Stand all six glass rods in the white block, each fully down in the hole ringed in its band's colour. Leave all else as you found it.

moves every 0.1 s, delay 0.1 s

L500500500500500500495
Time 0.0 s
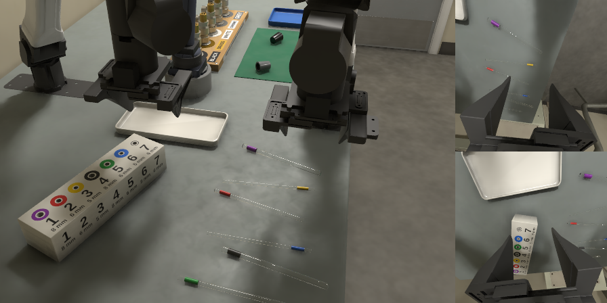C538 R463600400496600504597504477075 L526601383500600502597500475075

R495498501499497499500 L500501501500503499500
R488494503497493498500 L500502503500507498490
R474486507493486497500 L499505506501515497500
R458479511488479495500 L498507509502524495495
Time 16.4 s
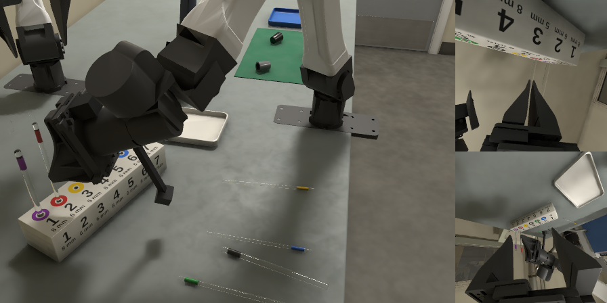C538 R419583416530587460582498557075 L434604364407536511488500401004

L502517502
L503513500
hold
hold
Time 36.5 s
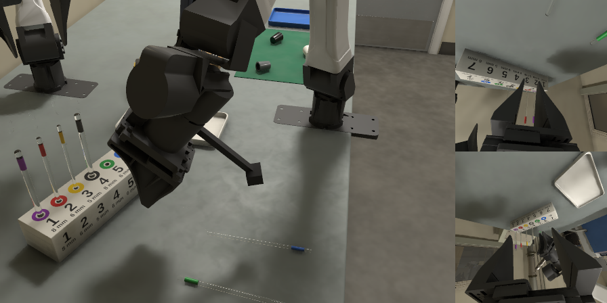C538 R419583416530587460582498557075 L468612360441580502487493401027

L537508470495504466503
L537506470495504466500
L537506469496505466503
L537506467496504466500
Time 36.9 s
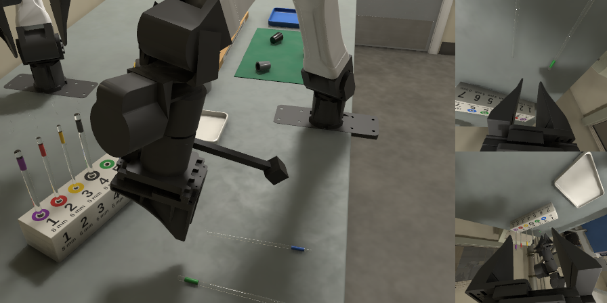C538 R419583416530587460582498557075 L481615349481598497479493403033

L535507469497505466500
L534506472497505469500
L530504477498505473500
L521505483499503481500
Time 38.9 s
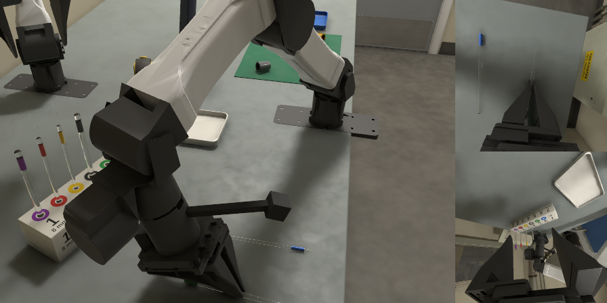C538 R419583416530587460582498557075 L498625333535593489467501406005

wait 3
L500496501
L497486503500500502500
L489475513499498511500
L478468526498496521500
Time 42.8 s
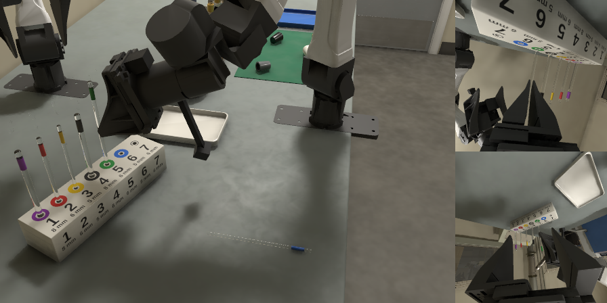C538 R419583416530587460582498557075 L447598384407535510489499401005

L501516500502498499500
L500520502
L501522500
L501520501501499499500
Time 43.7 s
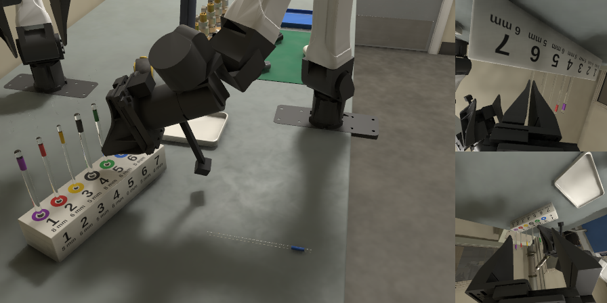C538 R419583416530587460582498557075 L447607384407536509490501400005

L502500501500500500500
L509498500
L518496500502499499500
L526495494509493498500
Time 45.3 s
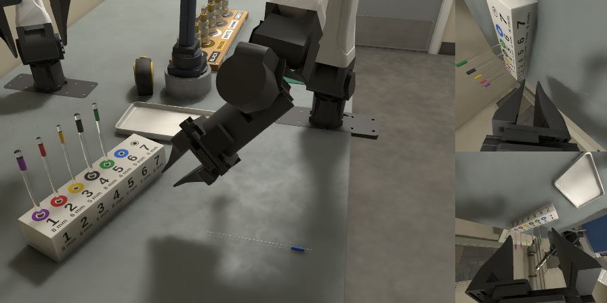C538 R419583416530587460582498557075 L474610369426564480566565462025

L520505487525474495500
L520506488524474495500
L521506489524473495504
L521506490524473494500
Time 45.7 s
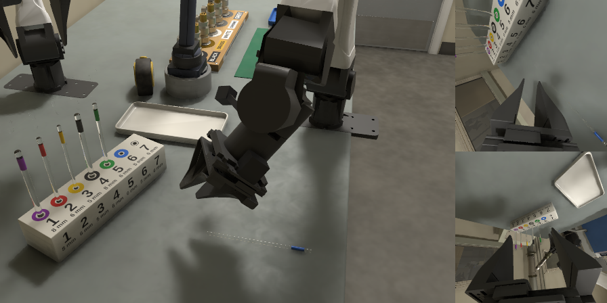C538 R419583416530587460582498557075 L482613364439577480576564513029

L521506490525473494500
L521506490524474495500
L521506490524474495503
L521506491524474494500
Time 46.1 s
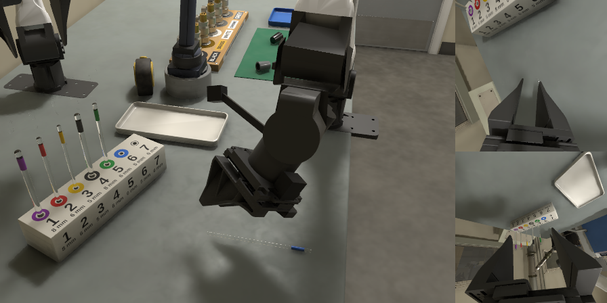C538 R419583416530587460582498557075 L489614361450586486570549552032

L520506491524473494500
L520506492524473494500
L520506492523473494500
L518505493521475495500
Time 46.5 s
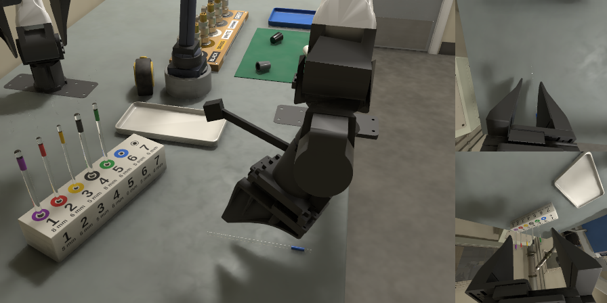C538 R419583416530587460582498557075 L497617358460592498548522585032

L515504494519479495500
L509506495514485497500
L505508497508491498500
L502507499
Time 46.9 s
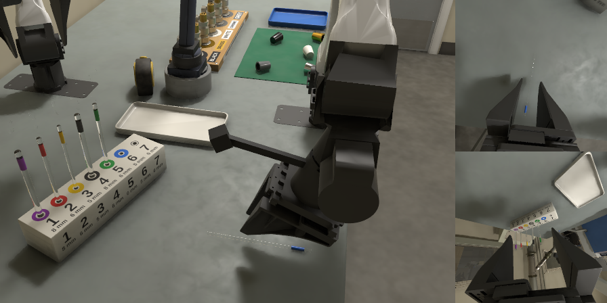C538 R419583416530587460582498557075 L501619356465593510526500597032

hold
hold
hold
L501509500501500499493
L501515501500500499485
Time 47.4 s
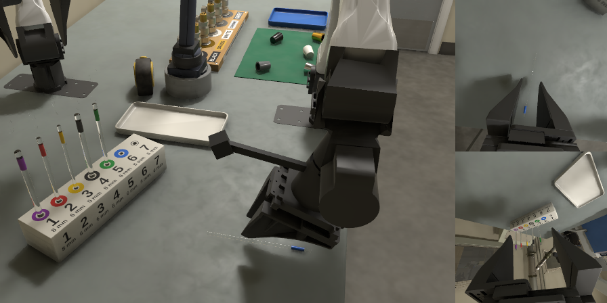C538 R419583416530587460582498557075 L501619356465593510525499597032

L502517501
L502516501
L502514500501500500500
L501512501
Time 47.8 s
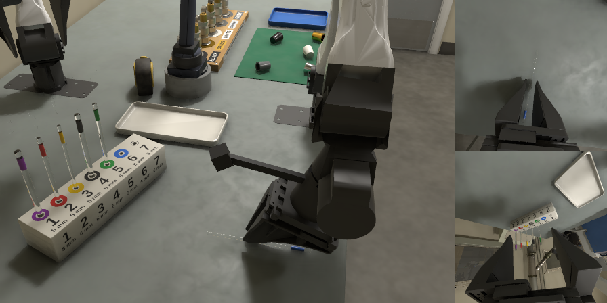C538 R419583416530587460582498557075 L501625356465593509525500597017

L501508501
hold
L501504501500500500482
hold
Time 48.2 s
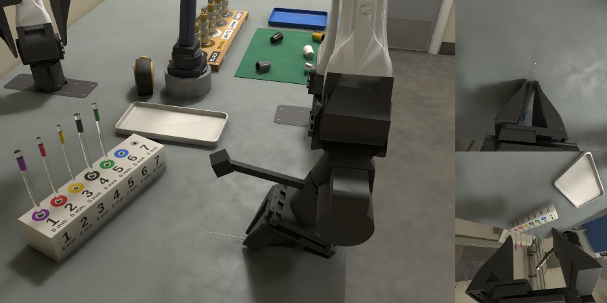C538 R419583416530587460582498557075 L502626356465593510525499597009

L501505501
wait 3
L499496501499501500500
L497488501497503501500
L491481502491510503500
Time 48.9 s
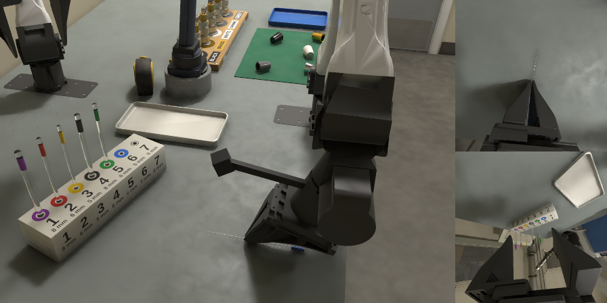C538 R419583416530587460582498557075 L501625356464593510526500597004

L484476504484519505500
L479474507479524507500
L479476509477526508500
L479477511477526507500
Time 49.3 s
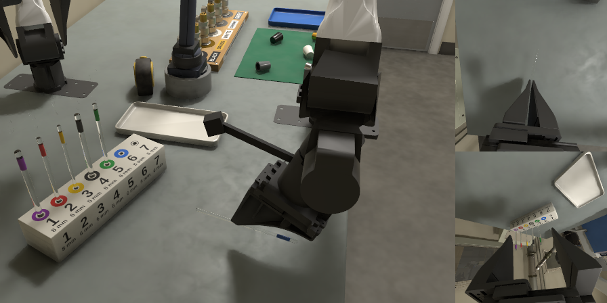C538 R419583416530587460582498557075 L496617358459591500547521586004

L478477512477527507500
L477477513477526507500
L478478514477526507500
L479480516477526507500
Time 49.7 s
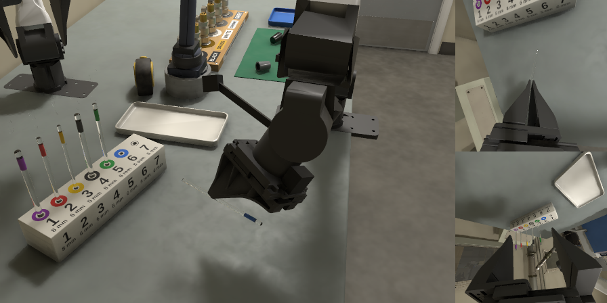C538 R419583416530587460582498557075 L488609363449585489569548555004

L480481516477526507500
L481483515477526506500
L481484513476526506500
L481486513476526506500
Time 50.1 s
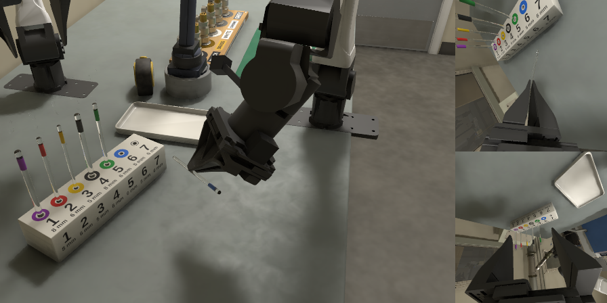C538 R419583416530587460582498557075 L480602368437576484575564513004

L481488514476526506500
L480489515476526506500
L480489516475526506500
L480490518476526507500
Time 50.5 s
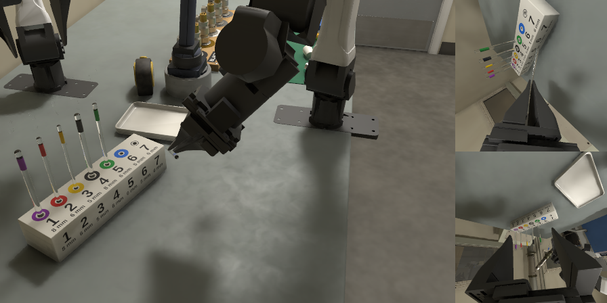C538 R419583416530587460582498557075 L473598373426566485567567468004

L480491522476526507500
L480492525477526507500
L480492526477526507500
L480492525476526508500
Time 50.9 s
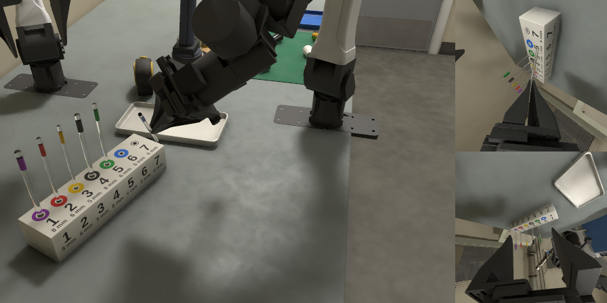C538 R419583416530587460582498557075 L466595381417555493543556429004

L480493524476526508500
L481494520475525508500
L481495516474523509500
L482496509475520509500
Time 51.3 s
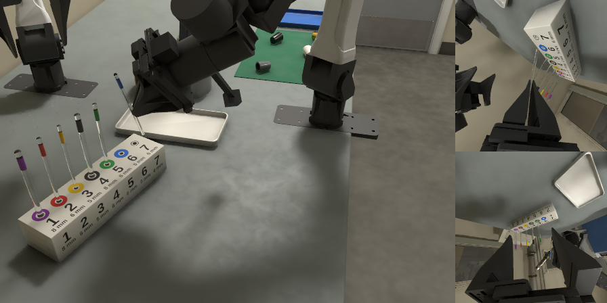C538 R419583416530587460582498557075 L458593390411545507507528404004

L483498505476518509500
L485501501480515508500
L489506501486511505500
L494511501492506503500
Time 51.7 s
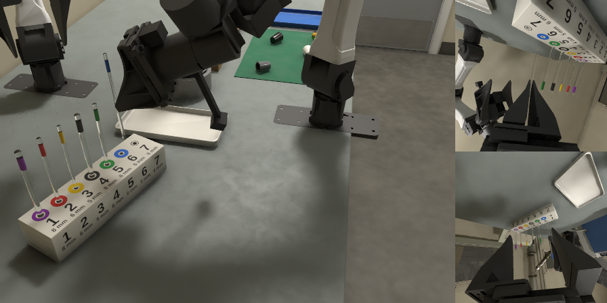C538 R419583416530587460582498557075 L452593391408538513486502401004

L497513502
L499510502
hold
hold
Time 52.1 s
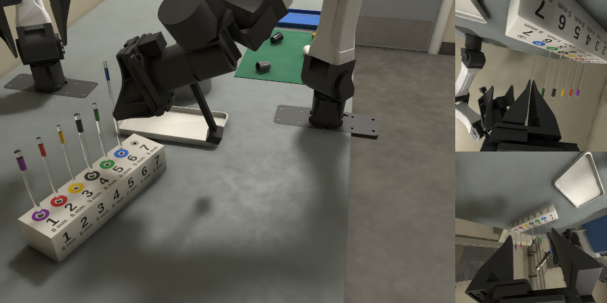C538 R419583416530587460582498557075 L452596391408537514485499401004

hold
L500505500501500499500
L500508499
L500513500501500499500
L501514501
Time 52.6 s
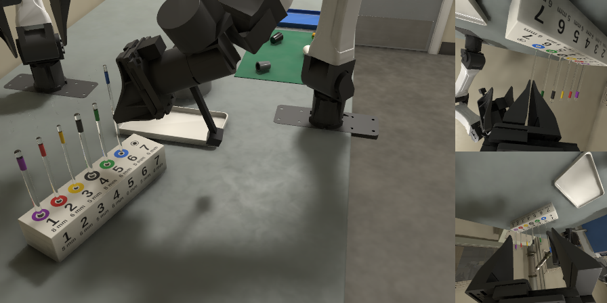C538 R419583416530587460582498557075 L452598390409538514485500401004

L501511501
hold
hold
hold
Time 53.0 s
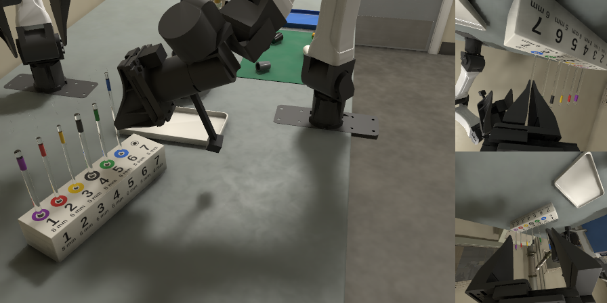C538 R419583416530587460582498557075 L452600390408538514485500401004

L501510499502499499500
L501517499502498499500
L501522499
L501521499501499499500
L501520500501500498500
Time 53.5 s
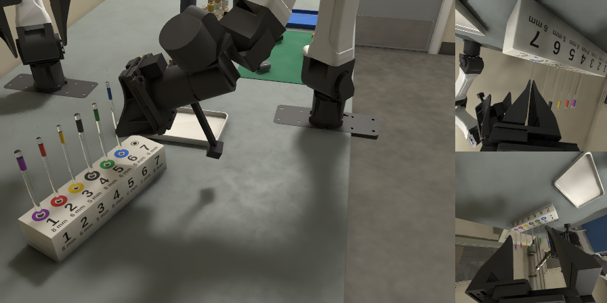C538 R419583416530587460582498557075 L452604390408538513486501401004

L502517499501499498500
L502513499
hold
hold
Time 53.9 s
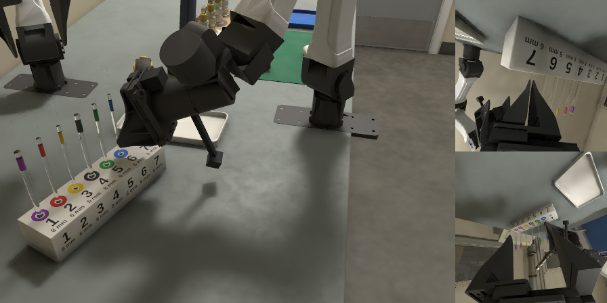C538 R419583416530587460582498557075 L451608390408538514486501401004

hold
L502505501501500499514
L502501501500500500500
L509499501
L519495500
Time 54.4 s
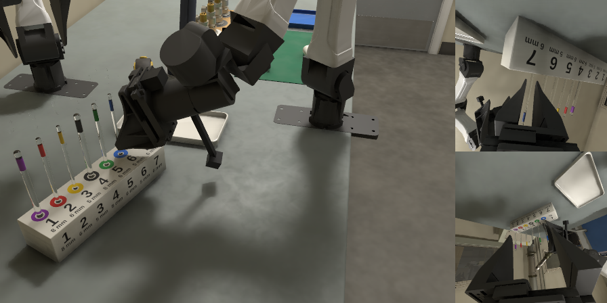C538 R419583416530587460582498557075 L451608390408537514486501401018

L533484500499499500500
L542474500498499501500
L543471499499500501500
L538476498501501500522
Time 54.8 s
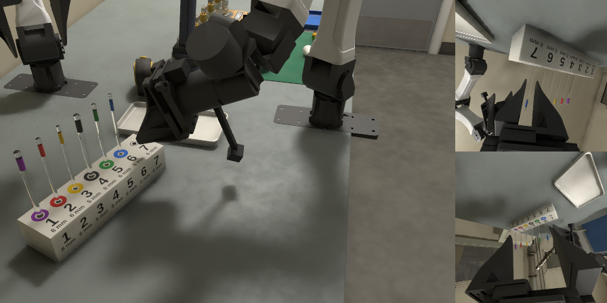C538 R419583416530587460582498557075 L462604390408538512487500401018

L527485497502502499500
L516489496
L507493496500501501500
hold
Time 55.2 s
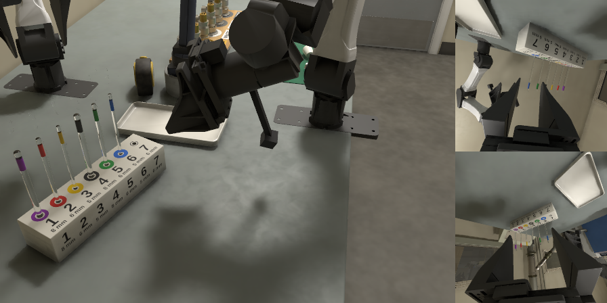C538 R419583416530587460582498557075 L473598388409539514486502401040

hold
L500497499
hold
hold
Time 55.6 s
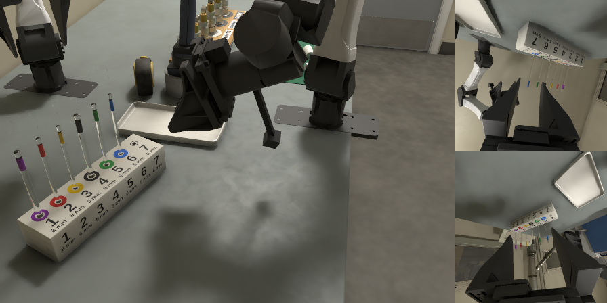C538 R419583416530587460582498557075 L474597388409538514486502401040

hold
hold
hold
hold
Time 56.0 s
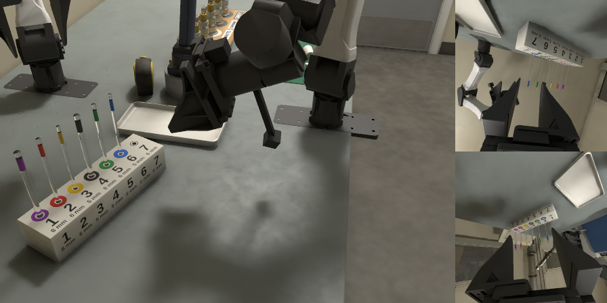C538 R419583416530587460582498557075 L474597388409538514486502401040

hold
hold
hold
hold
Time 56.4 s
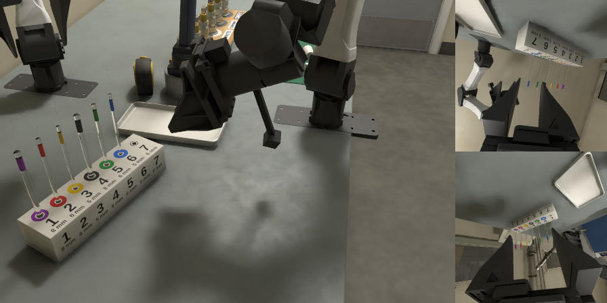C538 R419583416530587460582498557075 L474597388409538514486502401040

done
